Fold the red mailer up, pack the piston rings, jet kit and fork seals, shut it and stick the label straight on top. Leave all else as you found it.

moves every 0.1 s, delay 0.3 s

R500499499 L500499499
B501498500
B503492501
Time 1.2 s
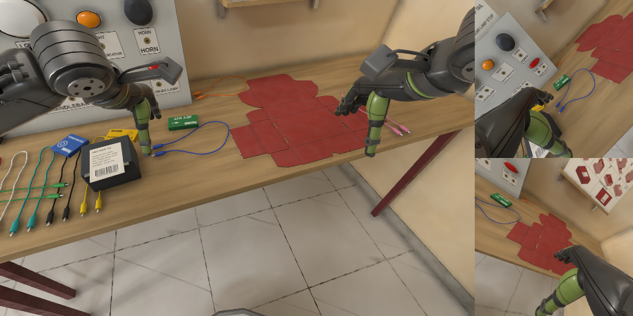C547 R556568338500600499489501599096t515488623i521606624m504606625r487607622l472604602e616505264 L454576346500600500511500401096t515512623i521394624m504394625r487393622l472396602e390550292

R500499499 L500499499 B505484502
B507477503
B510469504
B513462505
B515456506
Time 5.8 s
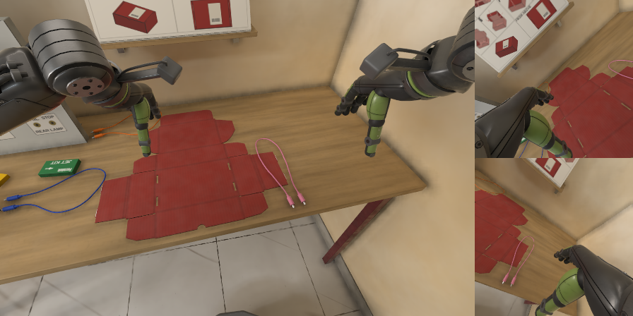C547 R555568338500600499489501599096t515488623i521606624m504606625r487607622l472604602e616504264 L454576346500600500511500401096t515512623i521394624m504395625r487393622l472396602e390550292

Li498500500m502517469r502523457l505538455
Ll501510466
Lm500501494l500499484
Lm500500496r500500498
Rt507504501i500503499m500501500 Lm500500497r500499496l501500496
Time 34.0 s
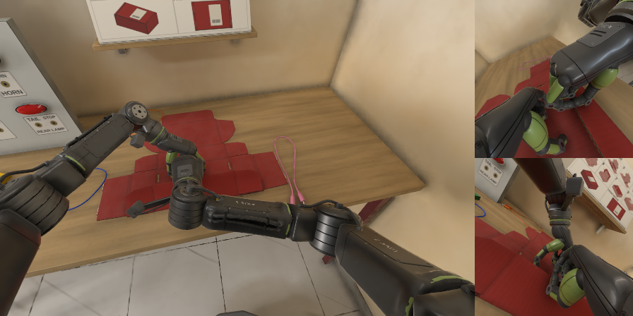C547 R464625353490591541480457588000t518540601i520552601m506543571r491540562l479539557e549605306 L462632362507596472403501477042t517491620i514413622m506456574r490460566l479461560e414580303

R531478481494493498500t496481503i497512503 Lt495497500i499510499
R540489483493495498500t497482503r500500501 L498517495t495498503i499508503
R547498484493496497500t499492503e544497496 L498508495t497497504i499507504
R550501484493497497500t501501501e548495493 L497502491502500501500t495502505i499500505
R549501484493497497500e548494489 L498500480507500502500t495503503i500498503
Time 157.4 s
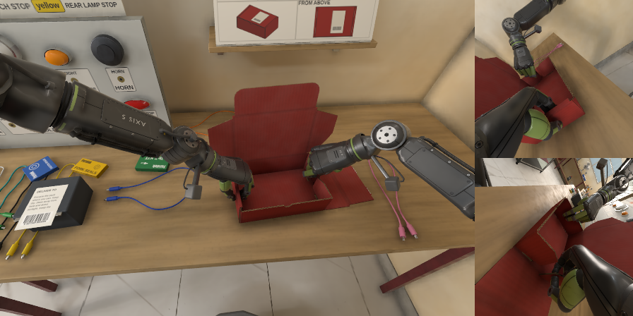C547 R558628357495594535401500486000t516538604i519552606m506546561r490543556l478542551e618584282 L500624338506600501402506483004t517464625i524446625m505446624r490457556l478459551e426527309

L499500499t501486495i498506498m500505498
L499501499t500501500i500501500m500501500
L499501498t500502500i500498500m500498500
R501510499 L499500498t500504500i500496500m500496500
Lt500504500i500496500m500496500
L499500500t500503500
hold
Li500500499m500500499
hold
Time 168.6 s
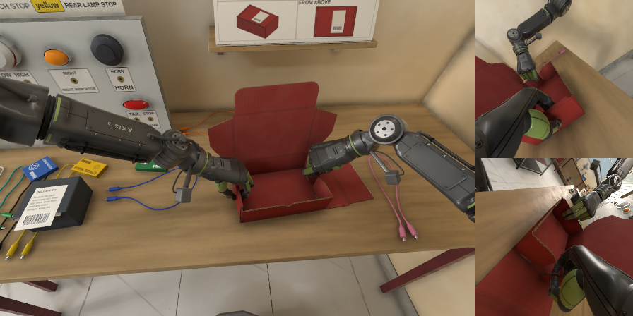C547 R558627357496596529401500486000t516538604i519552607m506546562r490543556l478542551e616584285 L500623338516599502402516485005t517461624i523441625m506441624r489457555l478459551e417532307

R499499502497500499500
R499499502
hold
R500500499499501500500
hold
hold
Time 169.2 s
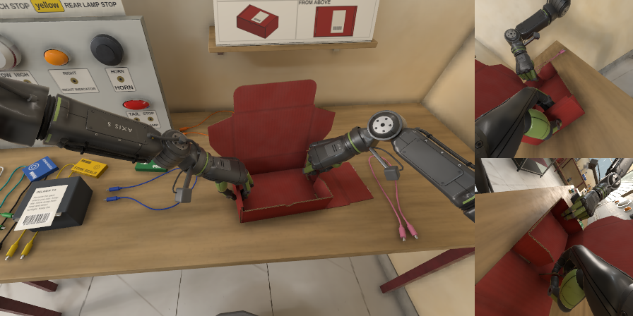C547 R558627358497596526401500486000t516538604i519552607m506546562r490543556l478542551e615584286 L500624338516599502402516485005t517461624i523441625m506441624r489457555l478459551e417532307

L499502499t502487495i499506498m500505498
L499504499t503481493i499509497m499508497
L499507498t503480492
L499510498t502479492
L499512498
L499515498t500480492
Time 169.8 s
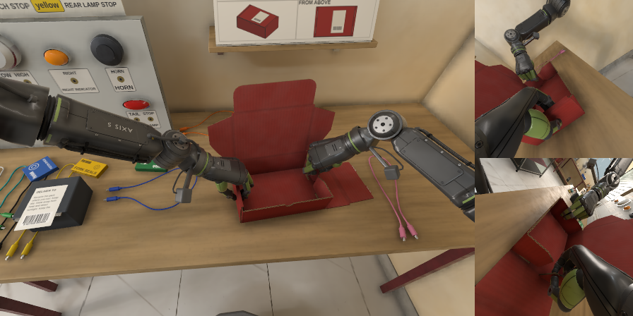C547 R558627358497597526401500487000t516538605i519553607m506546562r490543556l478542551e615584287 L500624338516599503402516485004t517461624i523441625m506442624r489456555l478459551e417533307

L499516498
Rt502507497i502492494 L499517498
hold
L499517498
L499518498
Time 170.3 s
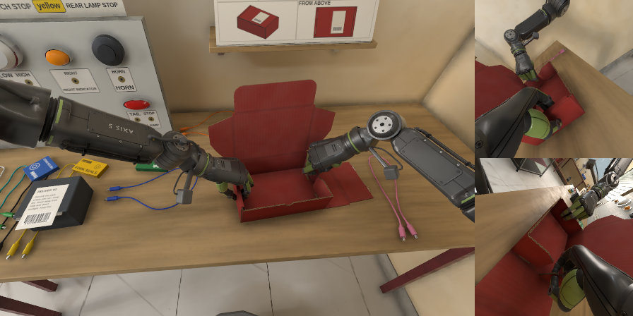C547 R558627358497597526401500487000t516538605i519553608m506546562r490543556l478542551e615584287 L500624338516599504402516486004t517461624i524441625m505442624r489456555l478459551e418533308

hold
R500500501
Rt502508497i502491494
hold
hold
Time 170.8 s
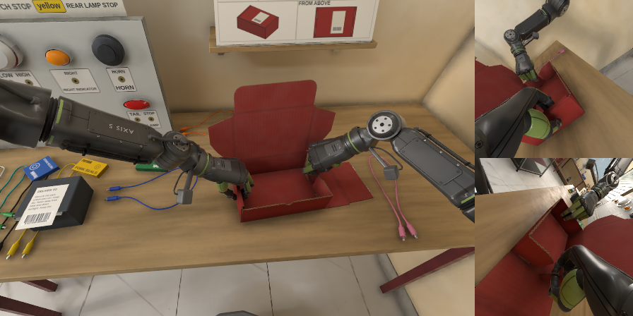C547 R558627358497597526401500487000t516538605i519553607m506545562r490543556l478542551e615584288 L500624339516599504402516486004t517461624i524441625m505442624r489456555l478459551e418533308

Rt501504498i501495497 L499516498496498501500t500490496i499504498m500504498
R500500500t500500499i500500499 L499513499496496502500t500499500i500501500m500501500
Rt500498500i500502500 L499511499496496502500t500502500i500498500m500498500
Rt500495501i499504499 L499509499496496502500t500504500i500495500m500496500
R499497499t500489500i498513500m500500502r500499502l500499501 L498507499496496502500t500511500i500489500m500488500r500502502l500500502
R499494498t500492502i499505501m500501504r500500503l501498502 L498505499497496502500t499514500m500490501r501502507l501503503
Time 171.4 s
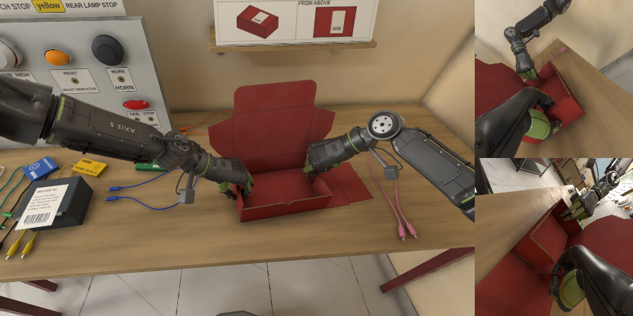C547 R558627358497597526401500487000t515537605i519553608m506545562r490543556l478542551e615584287 L500624338514599503403514483006t517463624i524441625m505442624r489456555l478459551e419532308

R499487496499499499500t501489500i499512500m500499506r500499504l501498505 L497503500497496502500m501493501l501502505
R500480494498498499500t500487503i498516500m500500506 L498500500497496502500i500496501m501496501r500501512l501501503
R503475493497498500500m500499505r500497504 L498489500497497501500t499504500i500496500m501496500r500501510l501500502
R506474493496498501500t500493501i499509501m500499505r500498504l500500502 L499477499r500499509l500500502
R514477494493499502500 L502469500499500501500i500498500r500500502
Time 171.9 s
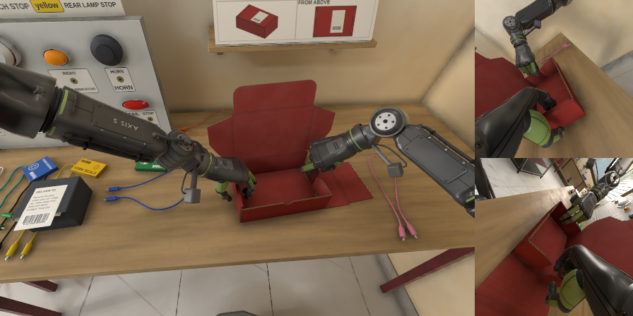C547 R558623356497597524401501486016t516525606i518566608m506545568r490542560l479539554e615583287 L500624338510599502404510475032t516477624i524430625m506430625r490459559l478461555e422528307

R523483495490500502500r500500502l500500502 L507469501500501502500t500502500i500497500m500497500r500500499l500500502
R531492498487501503500m500500501r500500502l500500502 L518479505499503503500t500502500
R535501501487501504500 L530492510498505505500i500498500r500500498l500500502
R536513504490500503500l500500501 L535507511499505506500e543509511
R535523505494500501500 L534518510499504505500e536523514
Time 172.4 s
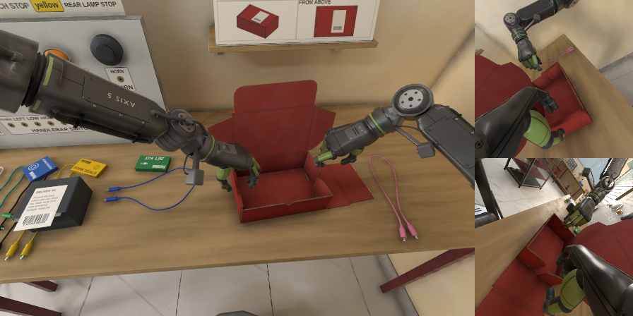C547 R566612353494599511401496484031t516515608i516578609m506544573r490540564l479539558e617578287 L502611339508600500404508474041t515481624i524425625m506425625r490459568l478461558e426517304

R533530504 L526531506499503503500l501500500e524535515
R530533504499500499500 L517538502e513542515
R522532503 L509536499e505539512
R514527501 L505530499e503531508
R506520499 L502522499e501524505
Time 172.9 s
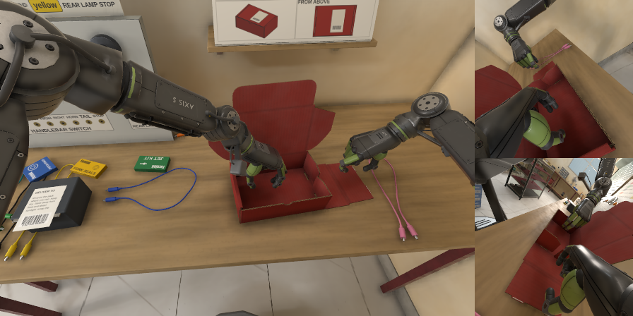C547 R585623355490599498402490486031t516515608i516578609m506544574r490540566l478539559e614579289 L518621343499600496402498482043t515482624i524424625m506424625r490459566l479461559e444523309

R501512499 L500516498e499518503
R499505499 L498512498e499513502
hold
Li500498501m500497502
L497512498t500499501m500496502
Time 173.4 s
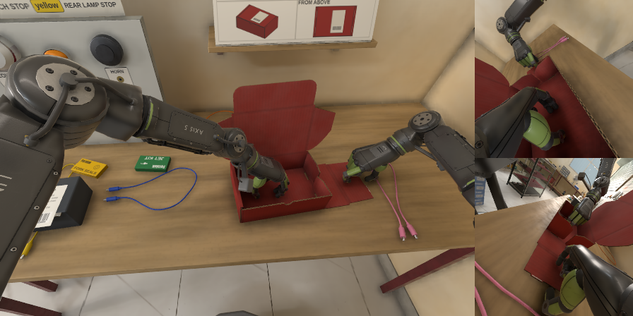C547 R591635356490600498401490486031t516515608i516578609m506544574r490540566l478539559e611582293 L521631345500600497402499481042t515482624i524426625m506426624r490459566l479461559e445538314

Li500497501
Li500496501m500495502
L497513498i500496501m500494502
L497514498i500495501
L497515498t500498500m500493502
Lm499493503
Li500494501m499492503
L497516498
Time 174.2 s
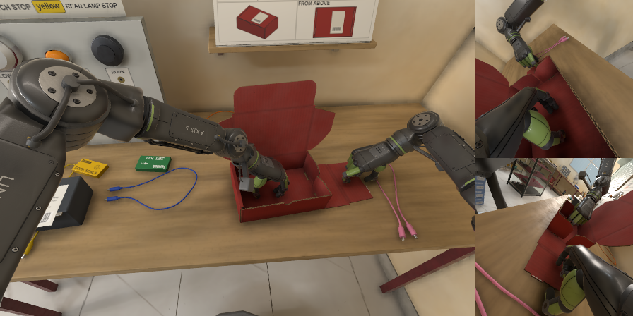C547 R592635356491600498401490486031t516515608i516578609m506544574r490540566l478539559e611582293 L522631345500600497402499482041t515483625i524426625m506427624r490459566l479461559e446539314

Li500493501m500491503
Lt500498500
Lm500490503
Li500492501
Lm500489503
R499501501
R499502501 Li500492501
R499502501 Li500491501m500488503
R499502501
R498502501 Lm500488504
R496502500 Lm500488504
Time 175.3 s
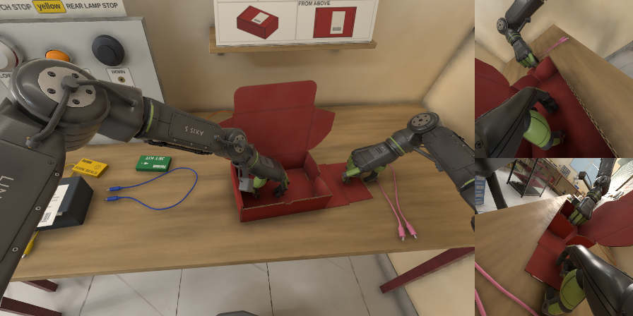C547 R592636356491600498401490486031t516515608i516578609m506544574r490540566l478539559e611582293 L522631345500600498402500482041t515482624i524426625m506426625r490459566l479461559e446539314

R495502500 Lm500487504
R495502500 Lt499498501i500491501
R495502500
R495502500 Lm500486504
R500501502500500500500 Lt499499500
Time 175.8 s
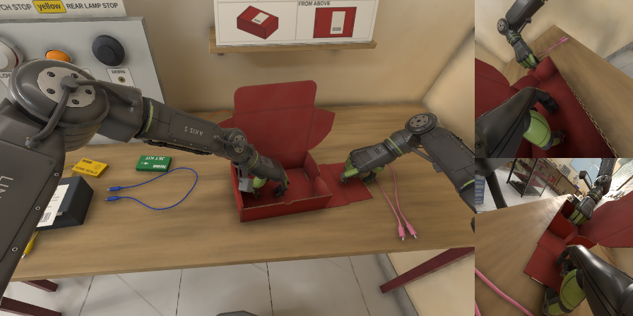C547 R590636356491600499401491486031t516515607i516578609m506544574r490540566l478539559e611583293 L522631345500600498402500482042t515482624i523425625m506426625r490459566l479461559e445539315

R501501502 Li501493501
Lt499499500i501494501
Lm500485504
Li501494500m499485503
Lt499500500i501495500
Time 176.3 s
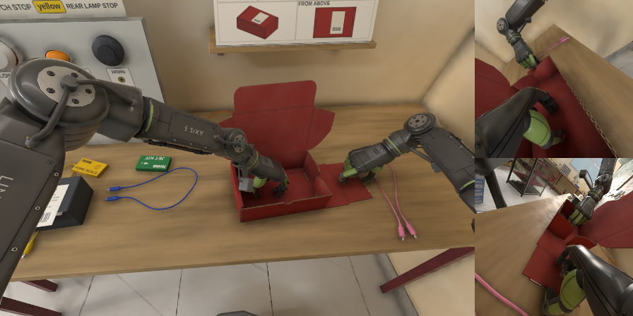C547 R590636356491600499401491486031t516515607i516578609m506544574r490540566l478539559e612583293 L522631345500600498402500481043t515482625i523423626m506426625r490459566l479461559e446539315

R498501501
R497501500 Lm500485503
R497502500 Li501497500
R496502501 Li501497500m500484503
R496500501 Li501498500
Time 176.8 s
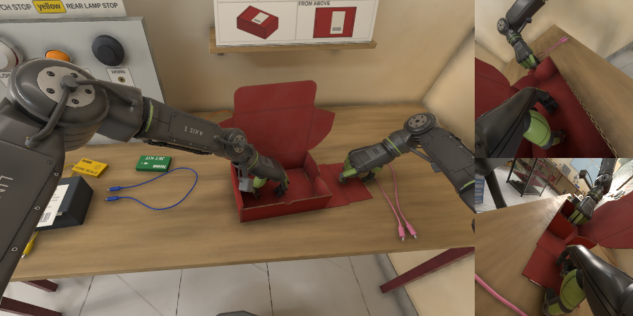C547 R590636356491600499401491486032t516515608i516578609m506544574r490540566l478539559e611583293 L522631345500600498402500481044t515482625i524422626m506425625r490459566l479461559e445539314

R496497501 Lt498499499
R495495500t501502500 Li500499500
R495493500
R494493500 Lm500489503
R493493500t501504499 Lt500493500i499503500m500499501r500500499
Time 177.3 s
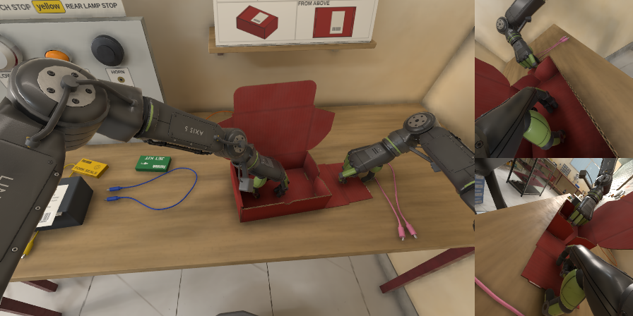C547 R589635356491600499401491486033t515513608i516578609m506544574r490540566l478539559e612583292 L521631345500600498402500481044t516483624i524422625m506425625r490459566l479461559e445538314

R493493500t501505498 Lt500486499i499506500m500504500r500500497l500500498
R493492500 Lt501479497i499509499m500507499
R492492500t501506497 Lt501480497r500500497l501500497
R492493499t501507497 Lt501483497i499507499m500503499r500500497
R492493499t500507496 Lt500493499i499505500m500498500l501499498
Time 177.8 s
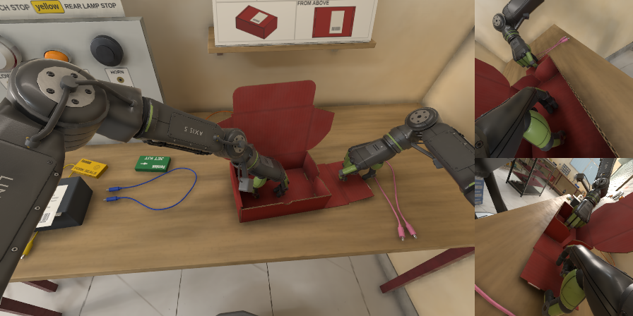C547 R587632356491600499401491486034t516512610i516578609m506544574r490540566l478539559e612582291 L521631345500600498402500481044t515485624i524424625m506427624r490459565l479461558e445539314

R495493499t500502499 Lt499503501i499501501m500496501r500500497l500500498
R496492499t499498501 L494515497t499507502m500495502l500500498
R494494499t500497502 L494516497t499509502i500500501m500495502r500500497l500499498
R492495499 L494517497t499510502r499499499l500499499
R492496500 Lt499511502i500499501r499499500l500499501
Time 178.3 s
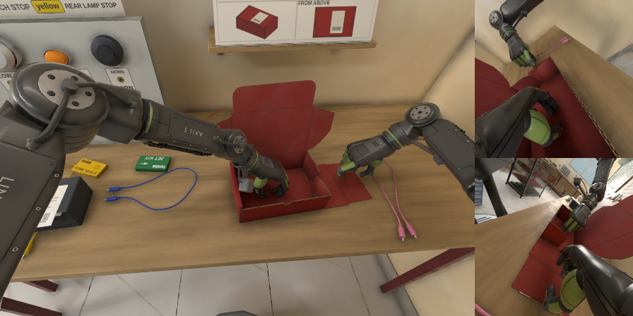C547 R585628355491600499401491486028t516518606i516578609m506544574r490540566l478539559e613581291 L522632345502600497402501481025t516468622i524427624m506431623r490459561l479461555e445540314

R492496500t500499500 Lr500500502l500500502
R491496499 Lt499511502i500498501m500494501r500500503l500501503
R494497499
Lt499512502r500500502
Lm500496502l501500501
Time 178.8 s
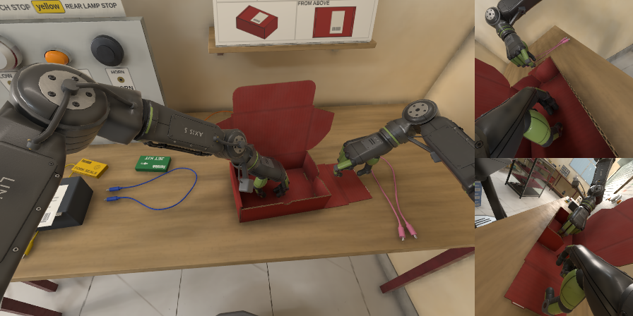C547 R581626355491600499401491486031t516515608i516578609m506544574r490540566l478539559e613581291 L522632345502600498402502481025t516469622i524427624m506431623r490459561l479460555e444540314

Lr500500502l501500501
R500499501 Ll500500501
R510498503 Ll500500501
R523498506
R529505508500500501500
R528516508
